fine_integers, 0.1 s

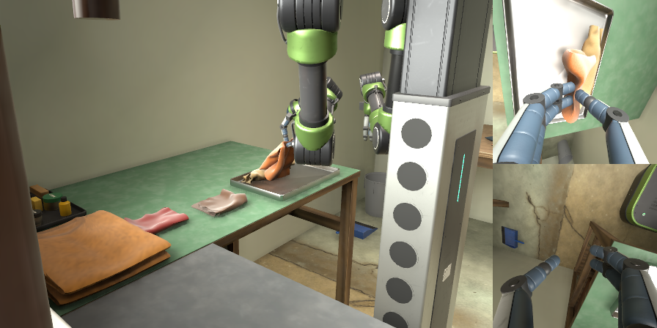R 349 -575 122, 3 -8 -100, -38 92 -9, 44, tips 0 -31 146, 12 30 147, -12 30 146. L 459 -195 150, 34 4 -94, 94 9 34, 0, tips 0 8 146, 12 -8 148, -12 -9 147. Base. Camera -462 975 534, 66 -68 -30, -72 -69 -1
34892,-57535,12202,-6090,30678,-1360,4442,0,-3138,14572,1151,3044,14667,-1152,2986,14640,45909,-19525,14984,19362,21406,3820,0,0,824,14582,1152,-823,14756,-1152,-866,14750,0,0,0

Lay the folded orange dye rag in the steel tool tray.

34892,-57542,12203,-6091,30676,-1360,4530,0,-3203,14566,1151,3111,14628,-1152,2983,14641,44183,-19552,13811,19307,21350,3893,0,0,-1104,13601,1152,851,13976,-1151,800,13972,0,-3,-2
